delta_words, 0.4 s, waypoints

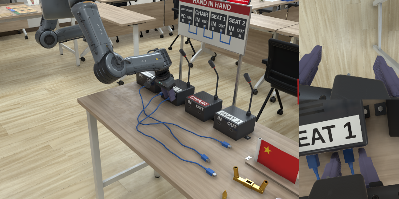R 97 686 1339, 27 94 20, 60 0 -80, 34. L -288 635 1814, 16 98 6, 36 0 -93, 94. Camera 740, 0 46 89, 100 0 0

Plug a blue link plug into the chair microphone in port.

R left 5 up 20 near 10 tipaway 0 L up 1
